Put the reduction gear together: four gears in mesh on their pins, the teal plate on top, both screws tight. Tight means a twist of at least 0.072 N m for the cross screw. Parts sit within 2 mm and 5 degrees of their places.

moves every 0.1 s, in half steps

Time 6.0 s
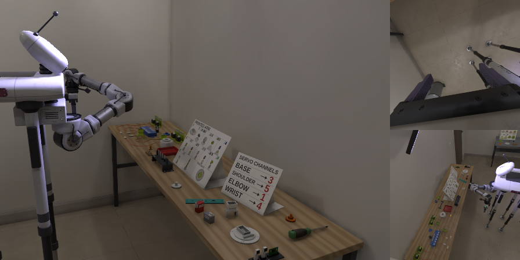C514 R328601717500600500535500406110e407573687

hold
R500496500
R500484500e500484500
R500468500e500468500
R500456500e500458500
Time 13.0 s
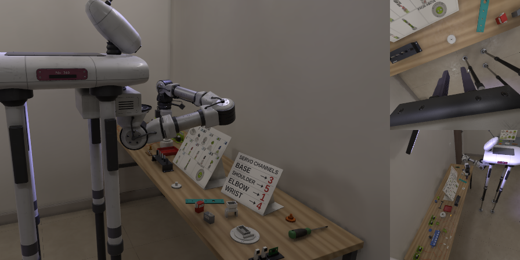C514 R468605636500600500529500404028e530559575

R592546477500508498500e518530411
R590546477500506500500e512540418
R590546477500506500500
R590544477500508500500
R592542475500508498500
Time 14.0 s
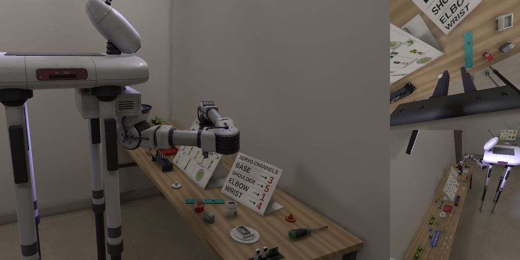C514 R518625621499600500516501401028e530576534

R590508459500506498500
R584504460500506498500
R551502474
R517500492500502500500
hold
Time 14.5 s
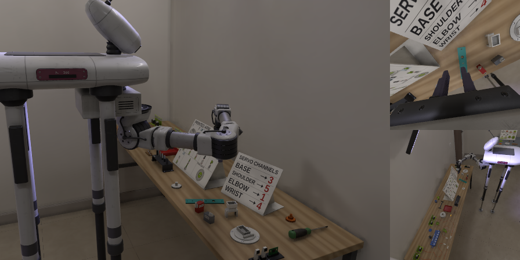C514 R532626614500600500513501401028e527578524

hold
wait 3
R498500502
hold
hold
hold
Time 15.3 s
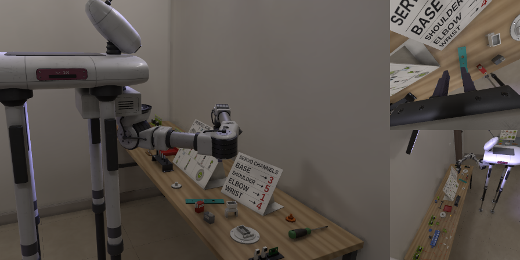C514 R532626614500600500512500401028e527577525

R540496479500502500500
R577492457500506500500
R590488447500508500500
R591486449500506500500
R591486449498506498500e492498485
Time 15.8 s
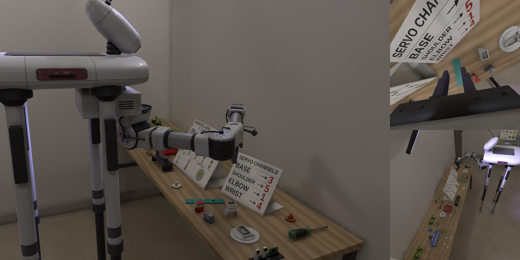C514 R550623604499600501508501400028e524576518

R590486447498508498500
R591486449500508500500
R591486449500506500500
R590486447500506498500
R590486447500508498500
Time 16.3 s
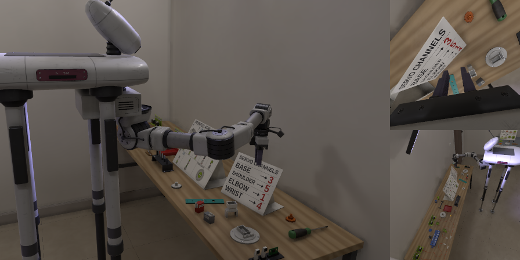C514 R575619590500600500501500400028e524575517

R591486449500508498500
R589488449498506500500
R585494452498506500500
R579502456500506498500
R568514462500504498500
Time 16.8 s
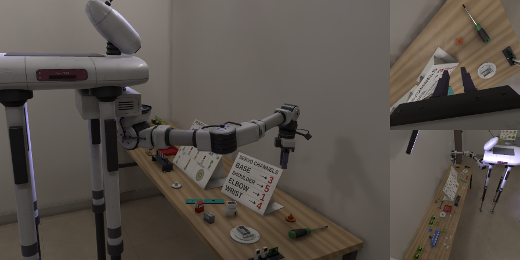C514 R598617576499600500495500400028e527572524

R557530469500504498500
R544550477
R531568486498502498500
R517584492
R508594497
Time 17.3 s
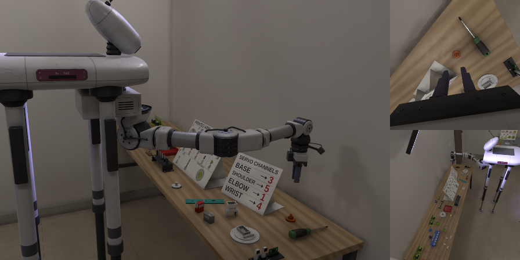C514 R609629570499600500492500400028e529579529

R502602500
R500602500
R500592502
R500578502
R500556500
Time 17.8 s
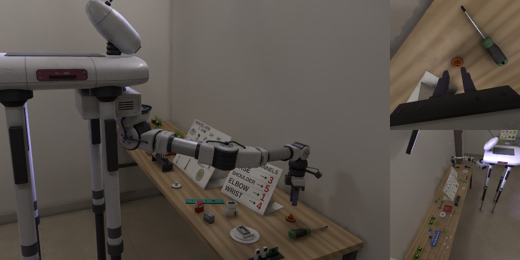C514 R609657570500600500492500400028e529591531

R500536500
R500518500
hold
hold
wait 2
R498510496
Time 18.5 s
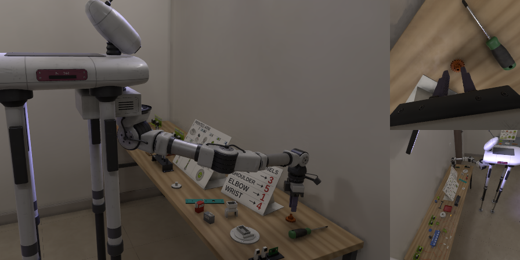C514 R609662570500600500492500400028e529594531

R493520491502500500500
R493526491
R495526495
R498524498
R500520498
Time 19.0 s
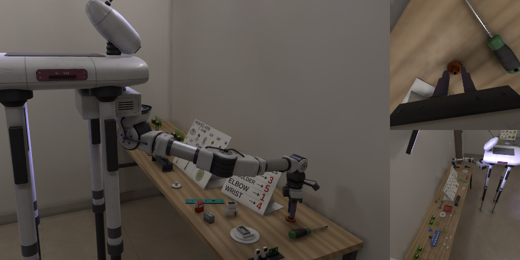C514 R608669568500600500492500400028e527597529

hold
R500504502
hold
hold
R500500500500500500472
hold
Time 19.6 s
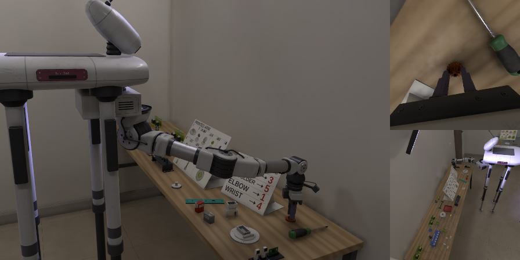C514 R608670568500600500492500400028e528598530

hold
hold
hold
hold
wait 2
R500484500
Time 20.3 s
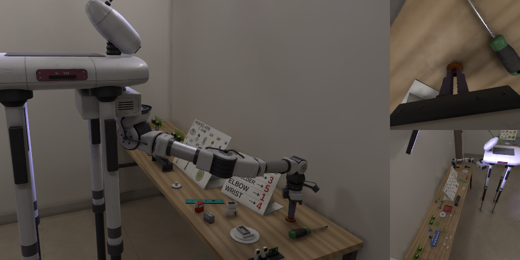C514 R608670568500600500492500400010e528598530

R500466500
R500444500
R500428500e501470490
R502414498e501468492
R502406498e501456492
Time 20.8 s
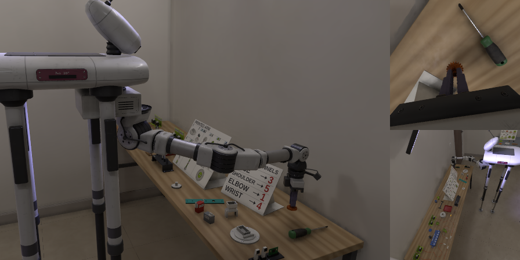C514 R608654568500600501492501400010e528591527

R500404500e501448494
R500402502e502450500
R498404502e504456504
R497410506
R490426519
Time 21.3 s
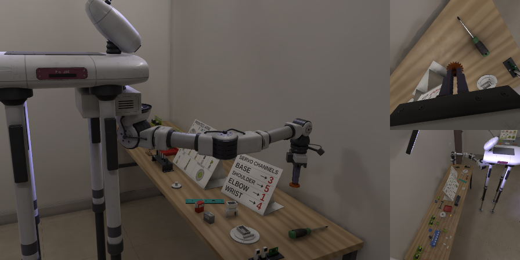C514 R608628569500600501492501400010e528578527

R482444536
R474464555
R468480566
R468492568
R469498562
